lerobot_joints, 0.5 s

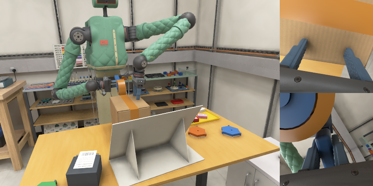R joints -8 27 -24 131 97 -54 45, 437 15 242, 3 100 0, -36 1 -93, 22. L joints 101 32 -124 108 94 -52 -20, 707 59 217, -1 -15 -99, -100 3 0, 70. Torso joints 829. Base. Camera 1733 -239 570, -91 29 -30, 31 95 -3
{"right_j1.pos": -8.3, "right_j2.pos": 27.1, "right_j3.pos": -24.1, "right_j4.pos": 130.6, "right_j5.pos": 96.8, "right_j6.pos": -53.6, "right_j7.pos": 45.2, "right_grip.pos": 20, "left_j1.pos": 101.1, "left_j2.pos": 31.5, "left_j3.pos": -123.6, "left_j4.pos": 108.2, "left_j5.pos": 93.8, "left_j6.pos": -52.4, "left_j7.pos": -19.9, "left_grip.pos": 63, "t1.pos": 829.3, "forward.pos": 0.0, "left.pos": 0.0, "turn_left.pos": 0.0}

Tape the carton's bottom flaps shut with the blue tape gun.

{"right_j1.pos": -3.7, "right_j2.pos": 27.8, "right_j3.pos": -25.4, "right_j4.pos": 127.9, "right_j5.pos": 98.6, "right_j6.pos": -52.6, "right_j7.pos": 79.7, "right_grip.pos": 0, "left_j1.pos": 101.0, "left_j2.pos": 31.5, "left_j3.pos": -123.7, "left_j4.pos": 108.3, "left_j5.pos": 93.8, "left_j6.pos": -52.3, "left_j7.pos": -19.6, "left_grip.pos": 63, "t1.pos": 828.7, "forward.pos": 0.1, "left.pos": 0.0, "turn_left.pos": 0.0}
